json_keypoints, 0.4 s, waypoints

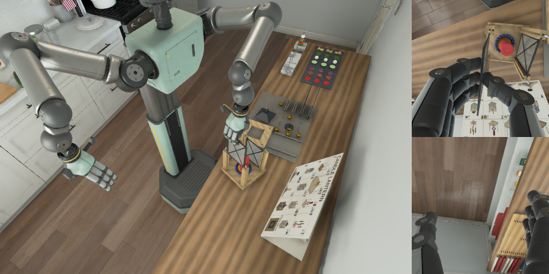R 201 -593 423, 1 0 -100, 91 41 1, 126, tips 0 -75 145, 23 74 147, 0 74 147, -23 74 147. L 475 -99 339, -2 -13 -99, 21 97 -13, 0, tips 0 10 144, 23 -5 146, 0 -5 146, -23 -5 146. Base. Camera 810 -639 1188, -41 44 -80, 78 62 -6
{"right": {"points": [200.7, -593.1, 543.4, 134.8, -623.0, 423.0, 268.1, -563.3, 423.8], "thumb": [0.0, -75.3, 145.1], "index": [23.0, 73.7, 146.7], "middle": [0.0, 73.7, 146.7], "ring": [-23.0, 73.7, 146.7]}, "left": {"points": [478.1, -83.3, 457.7, 477.5, -89.5, 337.4, 473.3, -108.9, 340.1], "thumb": [0.0, 9.7, 144.2], "index": [23.0, -5.0, 145.6], "middle": [0.0, -5.4, 145.8], "ring": [-23.0, -4.8, 146.1]}, "base": [0.0, 0.0, 0.000]}

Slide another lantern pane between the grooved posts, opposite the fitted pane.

{"right": {"points": [200.7, -593.1, 543.4, 134.6, -623.0, 423.1, 268.0, -563.3, 423.8], "index": [23.0, 73.6, 146.8], "middle": [0.0, 73.6, 146.8], "ring": [-23.0, 73.6, 146.8]}, "left": {"points": [478.4, -82.9, 352.1, 477.9, -89.2, 231.8, 473.7, -108.6, 234.6], "thumb": [0.0, -10.1, 134.4], "index": [23.0, 11.6, 136.1], "middle": [0.0, 2.3, 142.7], "ring": [-23.0, 13.1, 136.2]}, "base": [0.2, 0.1, 0.000]}
